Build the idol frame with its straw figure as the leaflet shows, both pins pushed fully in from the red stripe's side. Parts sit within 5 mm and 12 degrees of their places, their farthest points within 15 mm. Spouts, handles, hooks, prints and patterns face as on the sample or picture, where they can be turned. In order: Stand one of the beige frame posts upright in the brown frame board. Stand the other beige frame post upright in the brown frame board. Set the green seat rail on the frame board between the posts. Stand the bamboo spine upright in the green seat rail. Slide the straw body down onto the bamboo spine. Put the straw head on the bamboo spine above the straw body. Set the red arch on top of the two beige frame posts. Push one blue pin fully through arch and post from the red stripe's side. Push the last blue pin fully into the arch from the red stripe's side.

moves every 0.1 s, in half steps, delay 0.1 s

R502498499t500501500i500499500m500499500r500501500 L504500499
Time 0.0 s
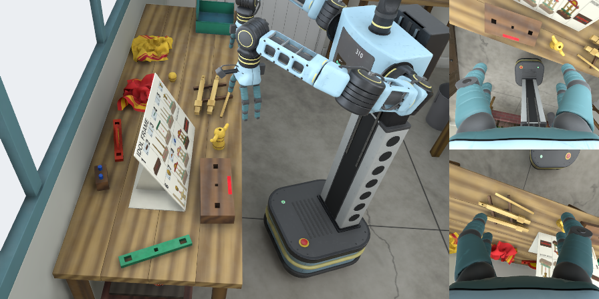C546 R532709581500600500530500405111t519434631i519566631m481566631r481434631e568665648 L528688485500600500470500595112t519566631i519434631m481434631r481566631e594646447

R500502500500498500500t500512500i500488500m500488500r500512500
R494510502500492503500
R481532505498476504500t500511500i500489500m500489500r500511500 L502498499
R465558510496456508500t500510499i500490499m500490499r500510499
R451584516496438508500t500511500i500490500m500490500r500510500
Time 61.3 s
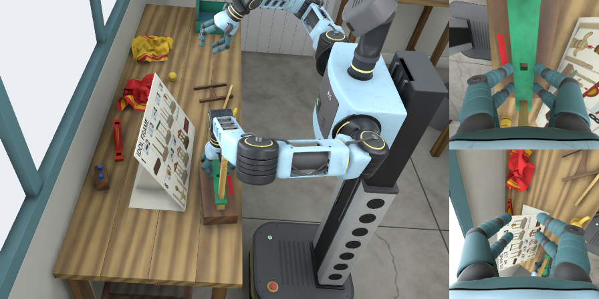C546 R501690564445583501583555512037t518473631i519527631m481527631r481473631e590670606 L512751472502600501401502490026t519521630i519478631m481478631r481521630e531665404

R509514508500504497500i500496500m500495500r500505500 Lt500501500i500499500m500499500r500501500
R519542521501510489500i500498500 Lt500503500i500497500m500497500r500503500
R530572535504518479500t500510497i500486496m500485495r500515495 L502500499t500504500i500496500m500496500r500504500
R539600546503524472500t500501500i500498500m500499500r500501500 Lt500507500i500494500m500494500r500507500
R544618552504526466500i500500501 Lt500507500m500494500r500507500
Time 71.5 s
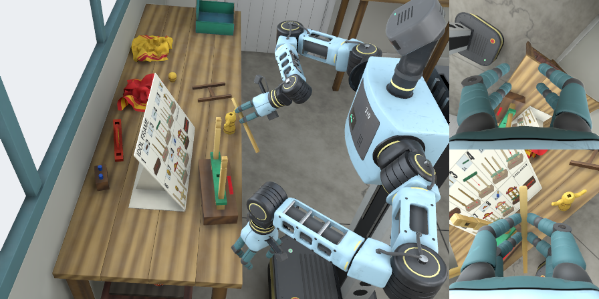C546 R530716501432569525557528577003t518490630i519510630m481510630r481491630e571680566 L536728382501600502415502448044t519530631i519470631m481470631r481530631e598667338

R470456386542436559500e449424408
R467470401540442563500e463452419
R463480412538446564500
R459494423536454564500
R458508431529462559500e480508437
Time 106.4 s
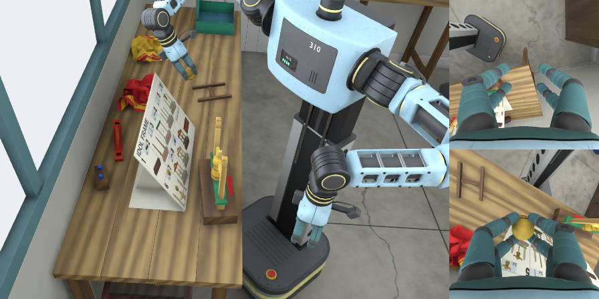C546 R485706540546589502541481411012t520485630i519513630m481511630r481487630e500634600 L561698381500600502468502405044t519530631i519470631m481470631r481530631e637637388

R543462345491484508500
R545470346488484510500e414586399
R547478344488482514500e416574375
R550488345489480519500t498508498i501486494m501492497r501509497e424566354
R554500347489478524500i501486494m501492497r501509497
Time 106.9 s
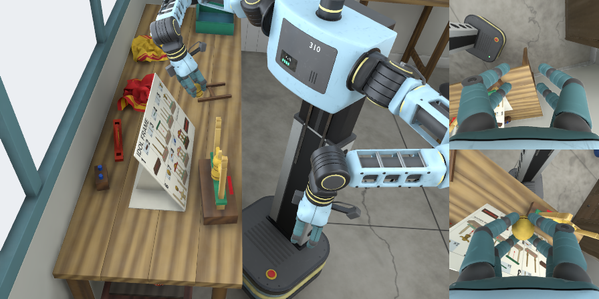C546 R493699507539592502552479417012t520485630i519513630m481511630r481487630e481652582 L561698381500600502468502405044t519530631i519470631m481470631r481530631e637637388

R559516350489476532500i501486494m501492497r501509497
R561530356490474536500t499508497i501486494m501492497r501509497
R561544374492474537500i501486494m501492497r501509497
R556550394493478536500i501486493m501492496r501509496
R547550424493482529500i501486494m502491496r501509496
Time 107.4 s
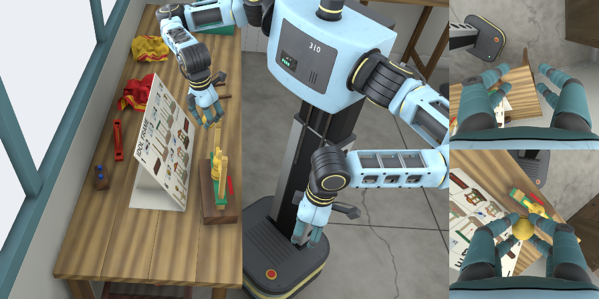C546 R504703475517599502570490430012t519485630i519513630m481511630r481487630e472663546 L561698381500600502468502405044t519530631i519470631m481470631r481530631e637637388

R536544448495486522500i502486494m502492496r502509496
R523532471496490514500i502486494m502492497r502509497
R514520486i502486494m502492497r502509497
R506510495498498504500i502486494m502492497r502509497
R504504499i502486494m502492497r502509496
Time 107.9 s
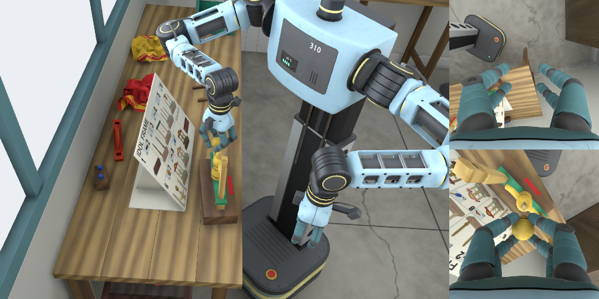C546 R510712463500600500577500437012t519485630i519513630m481511630r481487630e475667530 L561698381500600502468502405044t519530631i519470631m481470631r481530631e637637388

R503502500i502486494m502492497r502509496
R503502500i502486494m502492497r502509496
Ri502486494m502492497r502509497
Ri502486494m502492497r502509497
Rt498508497i502486494m502492497r502509497
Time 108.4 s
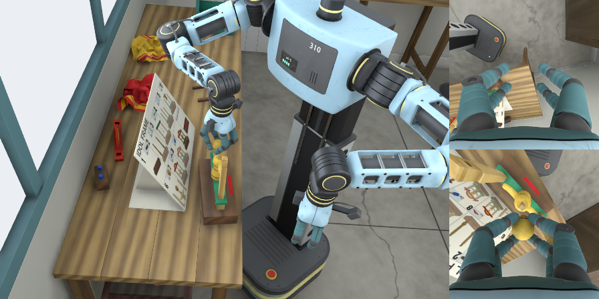C546 R511713462500600500578500437012t519485630i519513630m481511630r481487630e475667529 L561698381500600503468502405044t519530631i519470631m481470631r481530631e638638388

Ri502486494m502492497r502509496
Ri502486494m502492497r502509496
Ri502486494m502492497r502509496
Ri502486494m502491497r502509497
R499500506i502486494m502491497r502508497
Ri502486494m502491497r502508497
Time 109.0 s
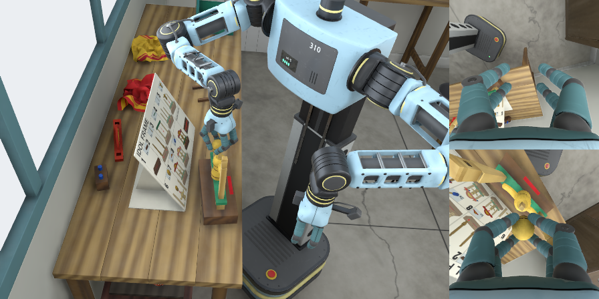C546 R511713462500600500578500437012t519485630i519513630m481511630r481487630e475667529 L561698381500600503468502405044t519530631i519470631m481470631r481530631e638638388

R499500506i502486494m502491496r502509496
Ri502486494m502491496r502509496
Ri502486494m502491496r502509496
Ri502486494m502492496r502509496
Ri502486494m502492497r502508497
R503500507i502486494m502492497r502508497
R506502513i502486494m502492497r502508497
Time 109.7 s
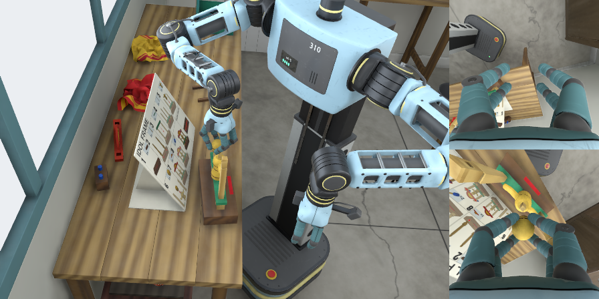C546 R511713463500600500578500437012t519485630i519513630m481511630r481487630e475667530 L561698381500600503468502405044t519530631i519470631m481470631r481530631e638638388

R512508521i502486494m502491497r502508497
R516514526i502486494m502491497r502508497
R514516524i502486494m502491497r502508497
R509514518i502486494m502491496r502508497
R503512510i502486494m502491496r502508497
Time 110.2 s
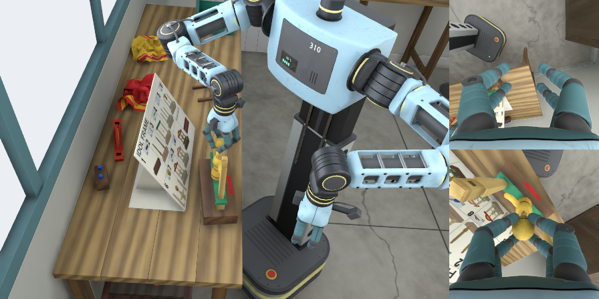C546 R513715466500600500578500437012t519485630i519513630m481511631r481487630e475668532 L561698381500600503468502405044t519530631i519470631m481470631r481530631e638638388

R501510504i502486494m502491496r502508497
R501508502i502486494m502492496r502509497
R501504502i502486494m502492497r502509497
Ri502486494m502492497r502509497
Ri502486494m502492496r502509496
Ri502486494m502491496r502509496
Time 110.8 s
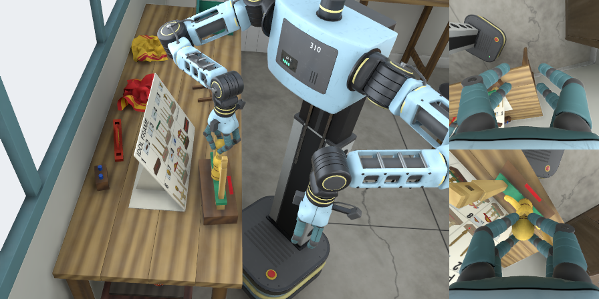C546 R513717467499600500578500437012t519485630i519513630m481511630r481487630e475669533 L561698381500600502468502405044t519530631i519470631m481470631r481530631e637637388

Rt499509496i502486494m502492496r502509496
R500502503500508500500i502486494m502492497r502508497
R500502503500522500500i502486494m502492497r502508497
R500502503500536500500i502486494m502491497r502508497
R500502503500544500500i502486494m502491497r502508497
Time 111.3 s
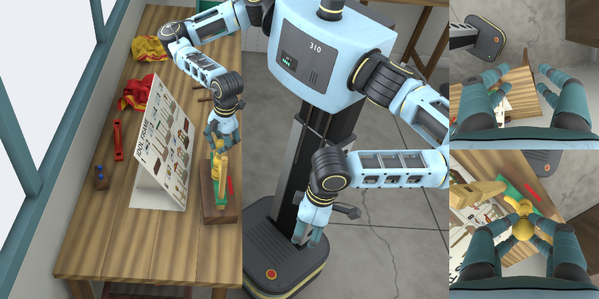C546 R513717467500600500574500433012t519485630i519513630m481512630r481487630e475669533 L561698381500600502468502405044t519530631i519470631m481470631r481530631e637637388

R500502503500546500500i502486494m502491497r502508497
R500504503500546500500i502486494m502491497r502508497
R500504503500546500500i502486494m502491497r502508497
R500502503500546500500i502486494m502491497r502508497
R501502504500546500500i502486494m502492497r502508497
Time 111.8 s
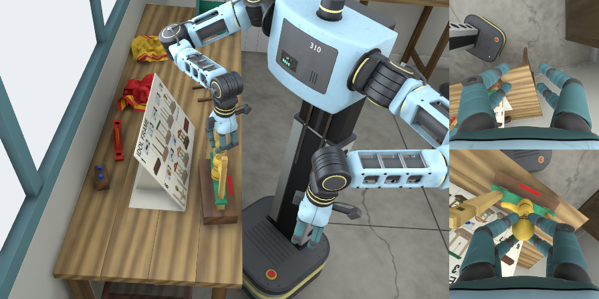C546 R513717467500600500548500412011t519485630i519513630m481511630r481487630e476672533 L561698381500600502468502405044t519530631i519470631m481470631r481530631e637637388

R501502504500546500500i502486494m502492497r502508497
R500504503500546500500i502486494m502492497r502508497
R500504503500546500500i502486494m502491497r502508497
R498502504500546500500i502486494m502491497r502508497
R498502504500546500500i502486494m502492497r502508497
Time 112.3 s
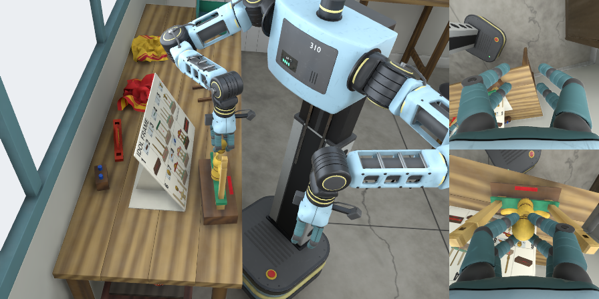C546 R513717467500600500516500401011t519485630i519513630m481511630r481487630e477674533 L561698381500600502468502405044t519530631i519470631m481470631r481530631e637637388

R498502504500548500500i502486494m502492496r502508497
R500504503500548500500i502486494m502492496r502508497
R501502504500546500500i502486494m502492496r502508497
R501502504500546500500i502486494m502492497r502508497
R500502503500546500500i502486494m502492497r502508497
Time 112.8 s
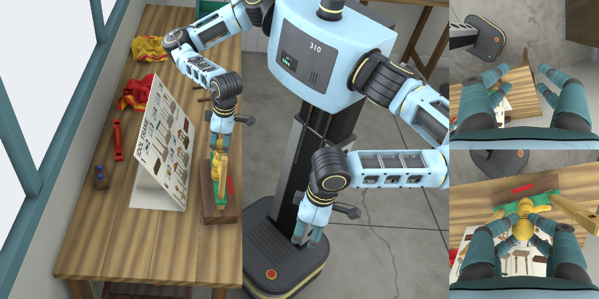C546 R513717467500600500481500402011t519485630i519513630m481511630r481487630e479676534 L561698381500600502468502405044t519530631i519470631m481470631r481530631e637637388

R500504503498546501500i502486494m502492497r502508497
R500504503500546500500i502486494m502492497r502508497
R501502504500546500500i502486494m502492497r502508497
R500502503500546500500i502486494m502492497r502508497
R500502503501546502500i502486494m503492497r502508497
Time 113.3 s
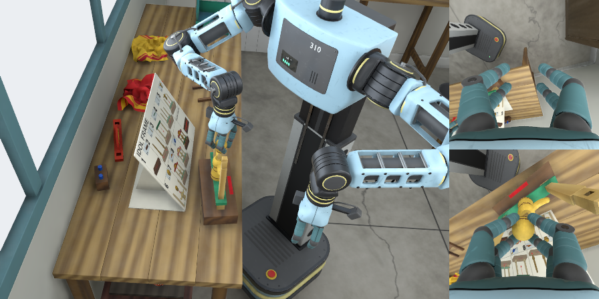C546 R513717467500600500448500414011t519485630i519513630m481512630r481487630e480679534 L561698381500600502468502405044t519530631i519470631m481470631r481530631e637637388

R500502503500546500500i502486494m503492497r502508497
R500502503500548500500i502486494m503492497r503508497
R500504503500548500500i502486494m503492497r503508497
R501502504500546500500i502486494m503492497r503508497
R498502504500538500500i502486494m503492497r503508497
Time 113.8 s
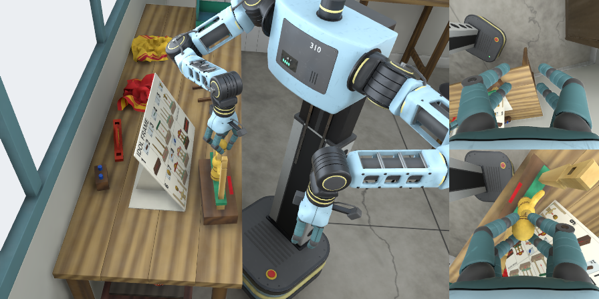C546 R513717467500600500422500437011t519485630i519513630m481512630r481487630e482681534 L561698381500600502468502405044t519530631i519470631m481470631r481530631e637637388

Ri502486494m503492497r503508497
Ri502486494m503492497r503508497
Rt499508497i503486494m503492497r503508497
Ri503486494m503492497r503508497
Ri503486494m503492497r503508497
R500500503i503486494m503492497r503508497
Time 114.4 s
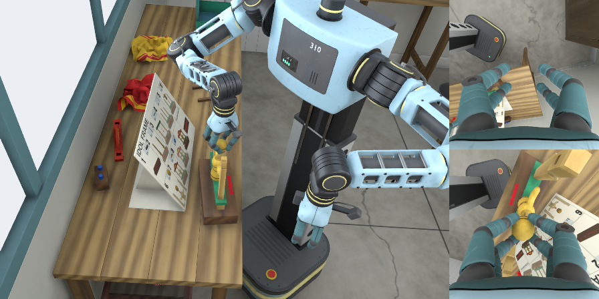C546 R513717467500600500413500451011t519485630i519513630m481512630r481487630e482682534 L561698381500600502468502405044t519530631i519470631m481470631r481530631e637637388

R500492503i503486494m503492497r503508497e493490495
R498486510501500502500i503486494m503492497r503508497e486480501
R490478523i503486494m503492497r503508497e476464514
R487478531i503486494m503492497r503508497e473460524
R487486528i503486494m503492497r503508497e477466526
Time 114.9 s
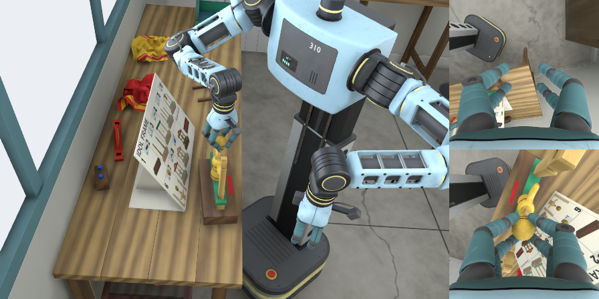C546 R512715469500600501413500451011t519485630i519513630m481512630r481487630e480679535 L561698381500600503468502405044t519530631i519470631m481470631r481530631e637637388

R491494520i503486494m503492497r503508497e484476518
R494498512i503486494m503492497r503508497e488480510
Ri503486494m503492497r503508497e491484505
Ri503486494m503492497r503508497
R500498503i503486494m503492497r503508497
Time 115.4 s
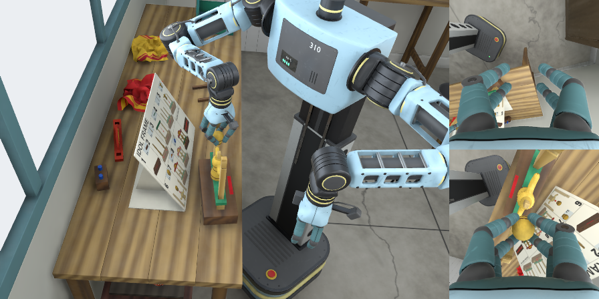C546 R510714472500600501413500451011t519485630i519513630m481512630r481487630e477674539 L561698381500600503468502405044t519530631i519470631m481470631r481530631e637637388

Ri503486494m503492497r503508497
Ri503486494m503492497r503508497
Ri503486494m503492497r503508497
R502502499i503486494m503492497r503508497
R504504492i503486494m503492497r503508497e497496490
R507510484i503486494m503492497r503508497e495490481
R510514474497500500500i503486494m503492497r503508497e497488474
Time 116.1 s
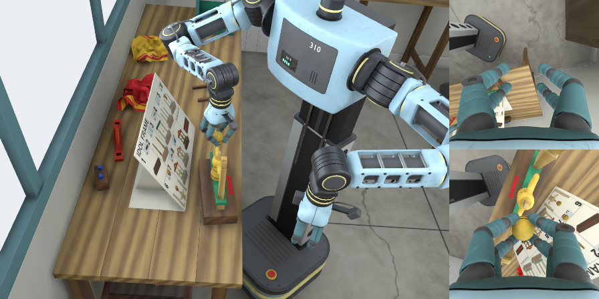C546 R510714472500600501413500451011t519485630i519513630m481512630r481487630e476673538 L561698381500600502468502405044t519530631i519470631m481470631r481530631e637637388

R509514473i503486494m503492497r503508497
R507510479i503486493m503492497r503508497
R502508490i503486493m503492497r503508497
R502508499i503486493m503492497r503508497
R503508503i503486494m503492497r503508497
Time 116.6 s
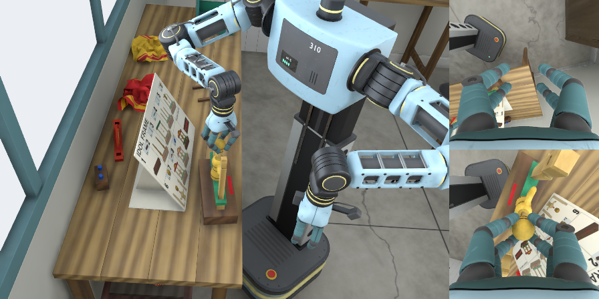C546 R512716466500600500413500451011t519485630i519513630m481512630r481487630e476672533 L561698381500600502468502405044t519530631i519470631m481470631r481530631e637637388

Ri503486494m503492497r503508497
R500502503i503486494m503492497r503508497
Ri503486494m503492497r503508497
Ri503486494m503492497r503508497
Ri503486494m503492497r503508497
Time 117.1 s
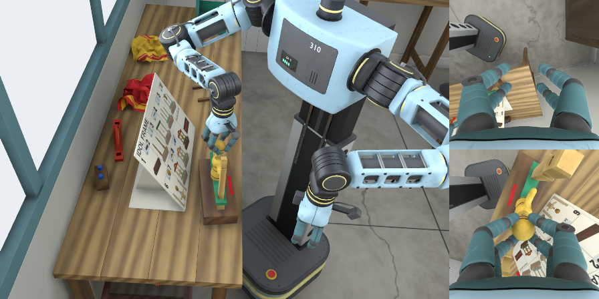C546 R512717466500600500413500451011t519485630i519513630m481512630r481487630e477672534 L561698381500600502468502405044t519530631i519470631m481470631r481530631e637637388

R500502503500492500500i503486494m503492497r503508497
R500502503500478500500i503486494m503492497r503508497
R500502503500464500500i503486494m503492497r503508497
R500502503500458500500i503486494m503492497r503508497
R500504503500454500500i503486494m503492497r503508497
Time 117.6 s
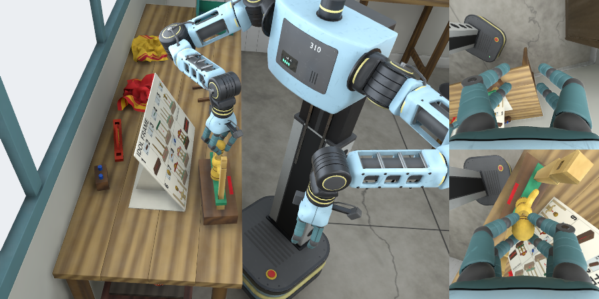C546 R512717466500600500420500439011t519485630i519513630m481511630r481487630e476672534 L561698381500600502468502405044t519530631i519470631m481470631r481530631e637637388

R500504503500454500500i503486494m503492497r503508497
R500502503500454500500i503486494m503493497r503508497
R500502503500454500500i503486494m503493497r503508497
R501504502500454500500i503486494m503492497r503508497
R501504502500454500500i503486494m503492497r503508497
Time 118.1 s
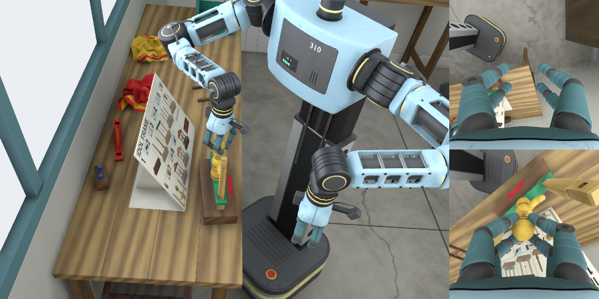C546 R512717466500600500446500416011t519486630i519513630m481511630r481486630e476670533 L561698381500600502468502405044t519530631i519470631m481470631r481530631e637637388

R501502502500452500500i503486494m503493497r503508497
R500502503500452500500i503486494m503493497r503509497
R500502503500454500500i503486494m503493497r503508497
R501502502498454501500i503486494m503492497r503508497
R501502502498454501500i503486494m503492497r503508497
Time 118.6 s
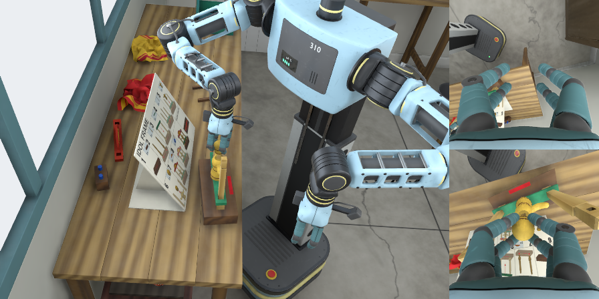C546 R512718466500600500478500403011t519486630i519513630m481512630r481487630e475669533 L561698381500600503468502405044t519530631i519470631m481470631r481530631e637637388

R503502503500454500500i503486494m503492497r503509497
R501502504501454502500i503486494m503492497r503509497
R501502504501454502500i503486494m503492497r503508497
R501504502500454500500i503486494m503493497r503509497
R501502502500454500500i503486494m503493497r503509497
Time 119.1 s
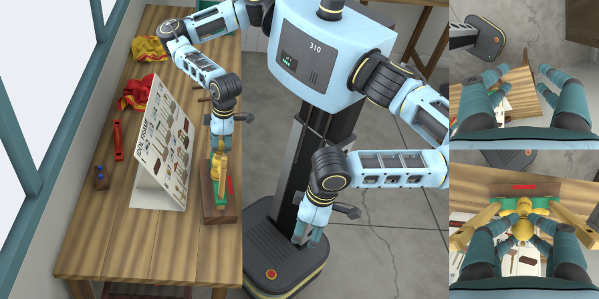C546 R512718466499600500513500401011t519486630i519513630m481511630r481486630e475667532 L561698381500600502468502405044t519530631i519470631m481470631r481530631e637637388

R500502503500454500500i503486494m503493497r503509497
R500502503500454500500i503486494m503493498r503509497
R500500503500506500500i503486494m503493498r503510496
Ri503486494m503493498r503510496
Ri503486494m503493497r503510496
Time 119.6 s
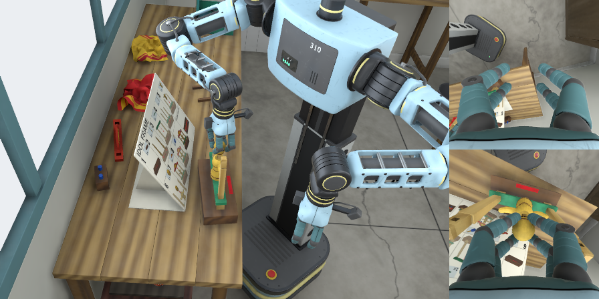C546 R512718466499600500532500405009t520487629i519513630m481511630r481486630e474666532 L561698381500600503468502405044t519530631i519470631m481470631r481530631e637637388

Ri503487494m503492497r503510496
Ri503487494m503492497r503510496
Rt498508497i503484493m504489496r504512495
R500506503500506500500t498511495i503480490m504485493r503517492
R500514503500512500500i503479490m504485493r503517492
R500520503500516500500i503480490m504485493r503517492
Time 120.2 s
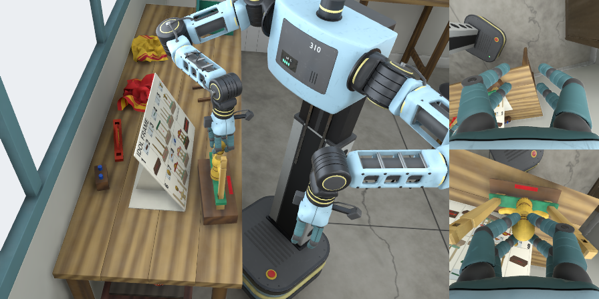C546 R512718466499600500526500404008t519487629i519512629m481511630r481487630e474667532 L561698381500600502468502405044t519530631i519470631m481470631r481530631e637637388

R500526503500518500500i503480490m504485493r504517492
R500528503500518500500t498511496i503480490m504485493r504517492
R500528503500516500500i503480490m504485493r504517492
R500530503500514500500i503480490m504485493r504517492
R500530503i503480490m504485493r504517492
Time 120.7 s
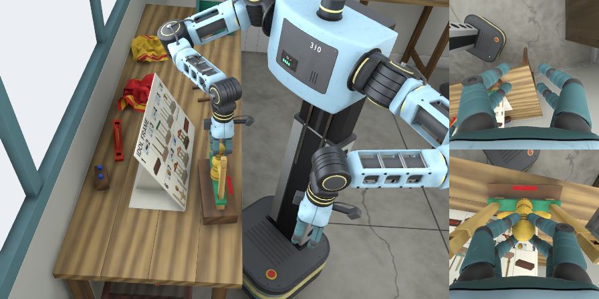C546 R512722466499600500514500401008t519487629i519512629m481511630r481487630e475669533 L561698381500600502468502405044t519530631i519470631m481470631r481530631e637637388

R500524503i504480490m504485493r504517492
Ri504480490m504485493r504517492
R500506503i504480490m504485494r504517493
R500498503i504480490m504485494r504517493
Ri504480490m504485493r504517492
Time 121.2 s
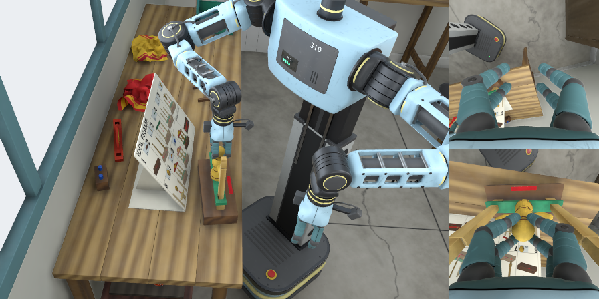C546 R512724466499600500510500401008t519487629i519512629m481511630r481487629e476670533 L562698381500600502468502405044t519530631i519470631m481470631r481530631e637637388

Ri504480490m504485493r504517492
Ri504480490m504485493r504517492
Ri504480490m504485493r504517492
Ri504480490m504484493r504517492
Rt499508497i503485493m503488495r503513494
R500500503t500503499i501495498m501496498r501505498
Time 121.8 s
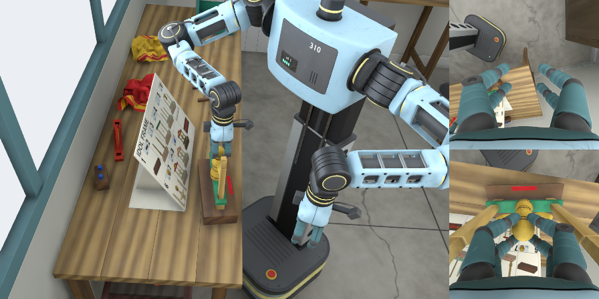C546 R512724466499600501510501401008t519487629i519512629m481511630r481487630e476670533 L561698381500600502468502405044t519530631i519470631m481470631r481530631e638638388

Rt500499500i500501500m500501500r500499500
Rt500497500i500503500m500503500r500497500
Rt499495500i500505500m500505500r500495500
R500498503t499486501i500514500m500516500r500487500
R500496503t499484501i500516500m500518500r500485500
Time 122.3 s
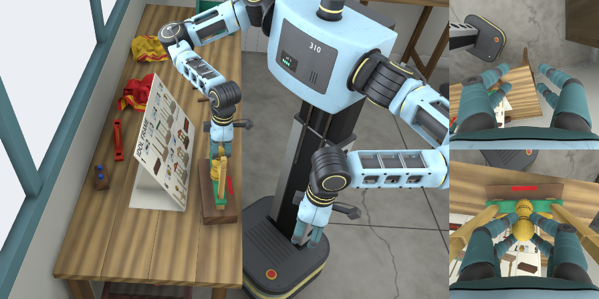C546 R512724466499600500510501401017t519483629i519516630m481515630r481483630e476670533 L561698381500600503468502405044t519530631i519470631m481470631r481530631e637637388

R500488503t499488501i500512501m500514500r500489501
R500476503t500497501i500504501m500505501r500496501
R492442506500496500500m500500501
R478412510503486500500m500498500
R445400521506460501500t500501500r500501500
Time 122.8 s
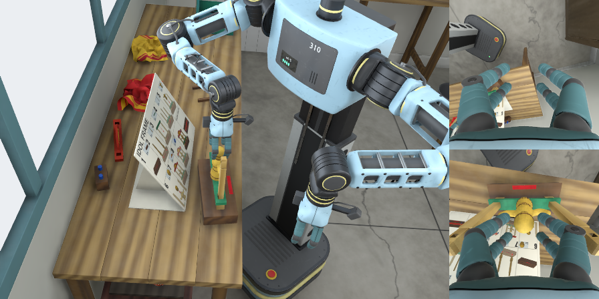C546 R511718466499600500512500401041t519471631i519529631m481529631r481471631e475669533 L561698381500600503468502405044t519530631i519470631m481470631r481530631e637638388

R414404533511434501500m500499500
R391414544514416502500e476426550
R384422550516408500500e480418555
R379428556516408500500e486426562
R374432563516412500500
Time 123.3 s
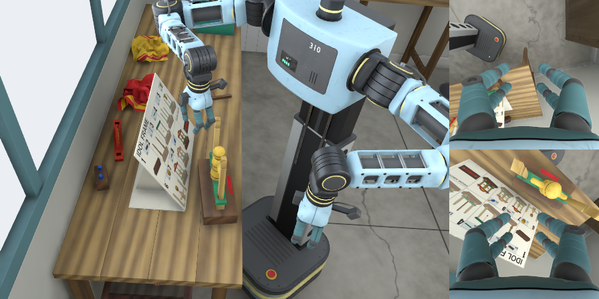C546 R491698474497600507561508421040t519472631i519528631m481528631r481472631e470654541 L561698381500600503468502405044t519530631i519470631m481470631r481530631e638638388

R373436571513416500500
R372442577510418500500
R374452586508422501500
R375464593507424502500
R378482600505428503500
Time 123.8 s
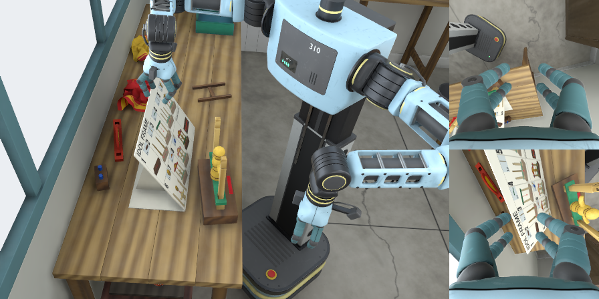C546 R463686489491599511595511472040t519472631i519528631m481528631r481472631e470645557 L561698381500600503468502405044t519530631i519470631m481470631r481530631e638638388

R383502607501432504500e533490592
R394534608496442508500
R405564605493452511500
R419596593493466511500
R431616581495480509500
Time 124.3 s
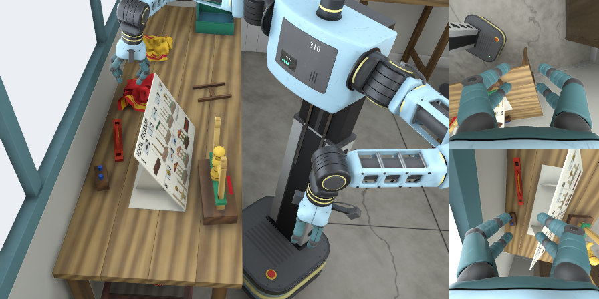C546 R439691511484599503598515516040t519472631i519528631m481528631r481472631e478644577 L561698381500600502468502405044t519530631i519470631m481470631r481530631e638637388

R442632565
R449642551
R456648538
R461652528
R466648522
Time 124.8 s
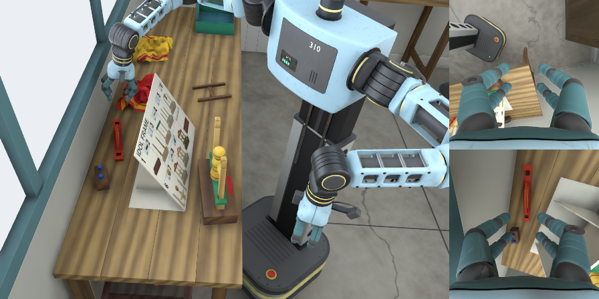C546 R427721522482598500596518521040t519472631i519528631m481528631r481472631e482649583 L561698381500600502468502405044t519530631i519470631m481470631r481530631e637637388

R471640515
R480624511
R487604506
R494576505
R498550504
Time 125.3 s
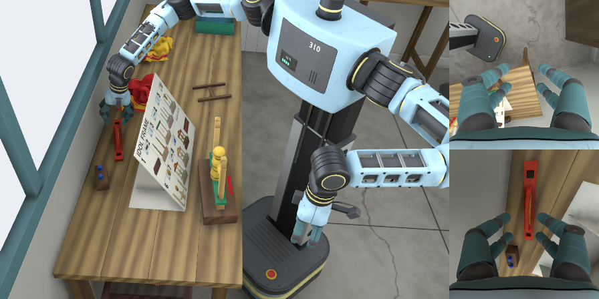C546 R421748525482598501596518521040t519472631i519528631m481528631r481472631e479658575 L561698381500600502468502405044t519530631i519470631m481470631r481530631e637637388

R501528504
R501514502
hold
hold
hold
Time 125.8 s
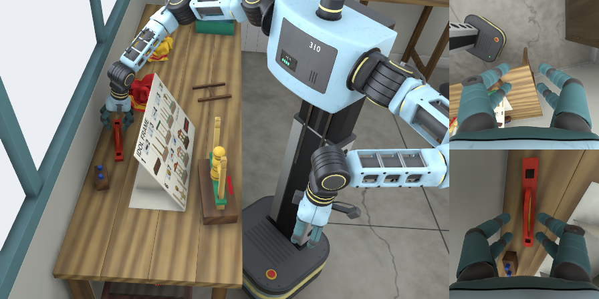C546 R421754525481598501596519521040t519472631i519528631m481528631r481472631e478661572 L561698381500600502468502405044t519530631i519470631m481470631r481530631e638637388

hold
hold
R503498500
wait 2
R502510499499500498500t500510500i500495500m500495500r500510500
R500524497500500497500
R500542497501500494500t500505500i500495500m500495500r500505500
R500554497499500493500t500504500i500495500m500495500r500504500
R500546497499500493500t500502500i500495500m500495500
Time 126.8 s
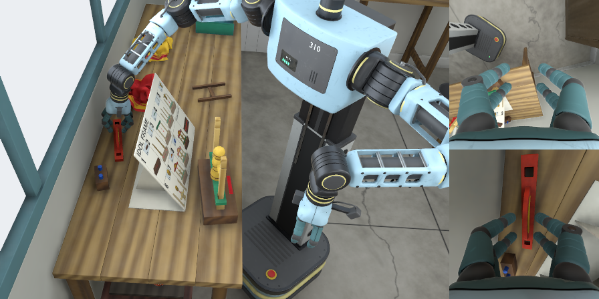C546 R421757524483598501596517521027t519480631i519524631m481524631r481480631e478664570 L561698381500600502468502405044t519530631i519470631m481470631r481530631e637637388

R500532500t500501500i500499500m500499500r500501500e494514474
Rt500505499i500493498m500493498r500508498
R501504502500500500500t500501500i500499500m500499500r500501500
Rt500505499i500492498m500491498r500508498
Rt500498501i500500501m500500501r500498501
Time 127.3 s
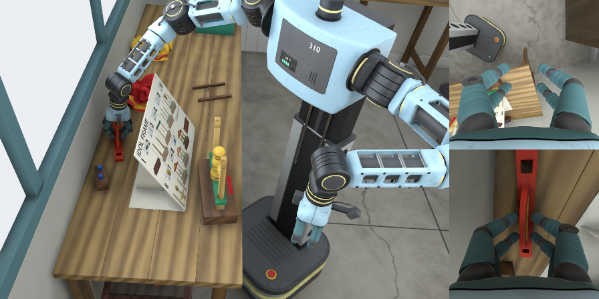C546 R421764524486599500597514521018t519484631i519518630m481518630r481484630e477667565 L561698381500600502468502405044t519530631i519470631m481470631r481530631e638638388

hold
R503498500t500504500i500498501m500497501r500503501
Ri500496501
R507496502t500506500i500495500m500495500
R508496504t500505500i500495500m500495500r500505500
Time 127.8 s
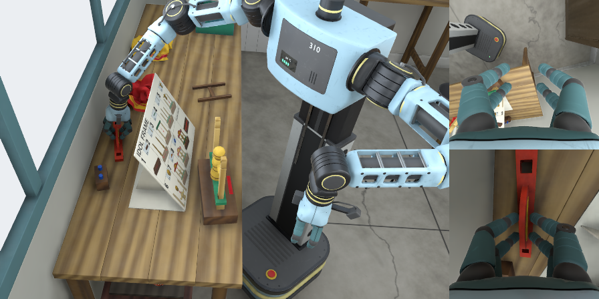C546 R421764524486599500597513521012t519487631i519515631m481514631r481487631e477667565 L561698381500600502468502405044t519530631i519470631m481470631r481530631e638638388

R510496502t500505500i500494500m500495500r500505500
Rt500503500i500495500m500495500r500505500
Rt500506497i500491496m500491496r500509496
Rt500518490i500474484m500474484r500526484
Rt500528481i500461469m500461469r500539468
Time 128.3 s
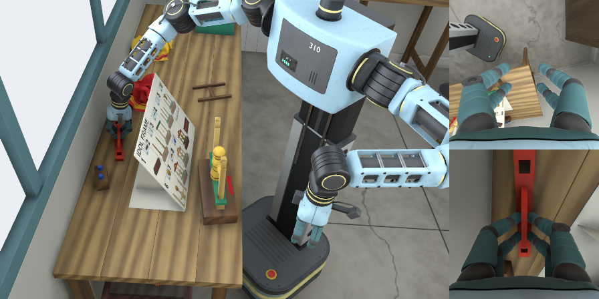C546 R422764524486599500597514521004t519490632i519511632m481510632r481490632e477666566 L561698381500600502468502405044t519530631i519470631m481470631r481530631e638638388

R501498502t500530479i500458464m500458464r500542464
R501496502t500529480i500459465m500459465r500541465
R503486503t500528481
R503470500500500503500
R503434500495502507500
